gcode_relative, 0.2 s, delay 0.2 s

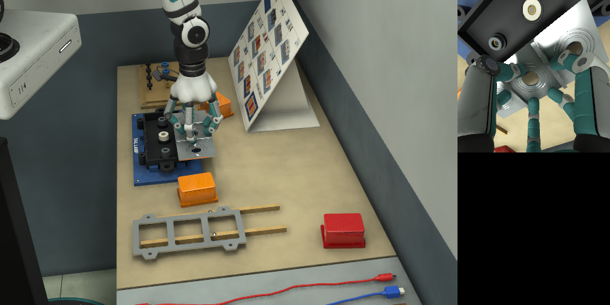R 399 260 79, 0 -1 -100, 93 36 0, 45, tips 0 -33 145, 44 -12 146, 17 24 143, -17 23 143, -45 -12 146. Base. Camera 802 -985 901, -21 80 -57, 97 23 -3

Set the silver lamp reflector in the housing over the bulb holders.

G91 G1 X-28.7 Y8.1 Z-2.8 A0.0 B0.0 C0.0 S44.5
